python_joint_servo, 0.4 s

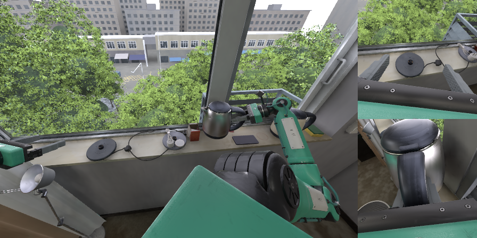R joints -42 33 86 104 -68 93 -57, 215 -679 202, 80 36 -48, 41 -91 -2, 31. L joints 46 8 -23 97 -122 77 -21, 682 -21 266, 39 -80 -45, -90 -43 0, 110. Torso joints 711. Camera 107 -71 615, 49 -62 -61, -78 -62 0
right.servo_j([-0.738, 0.581, 1.498, 1.811, -1.183, 1.617, -0.992])
right.gripper.move(0.031)
left.servo_j([0.809, 0.138, -0.406, 1.701, -2.122, 1.339, -0.359])
left.gripper.move(0.110)
torso.move(0.711)

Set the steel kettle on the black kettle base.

right.servo_j([-0.755, 0.609, 1.562, 1.831, -1.137, 1.630, -0.929])
right.gripper.move(0.021)
